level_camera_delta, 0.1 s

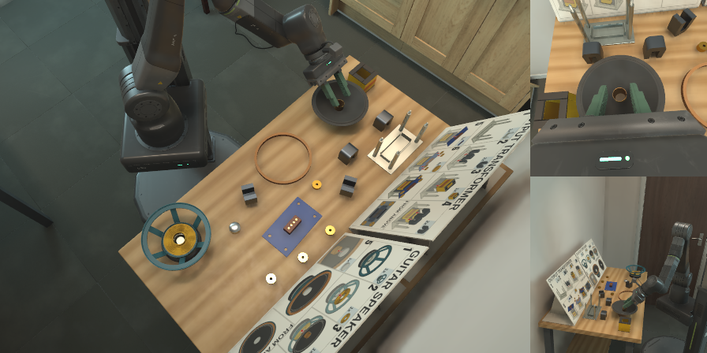R 175 919 667, 48 73 -49, -71 0 -70, 37. Camera 996, -3 91 42, 100 4 0

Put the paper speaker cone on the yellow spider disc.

R502511498500500500500
